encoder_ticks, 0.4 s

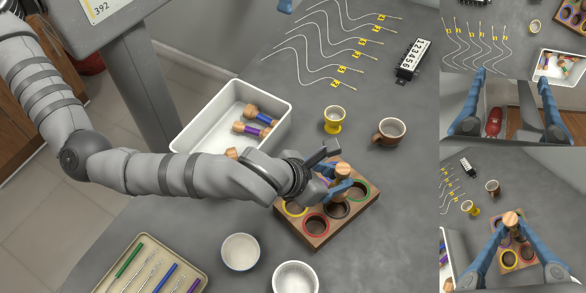R joints 62 11 -51 59 -124 79 -66, 702 53 134, 18 69 -71, 97 -26 -1, 16. L joints 106 63 -84 123 -119 129 -155, 404 280 308, 0 0 -100, 15 -99 0, 124. Camera 898 -313 860, -49 29 -82, 67 73 -14
2759,2170,1473,2722,642,2952,1295,16,3258,2760,1090,3442,697,3515,283,124

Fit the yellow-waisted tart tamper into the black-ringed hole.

2763,2167,1476,2669,663,2944,1246,0,3258,2759,1090,3442,697,3515,283,124
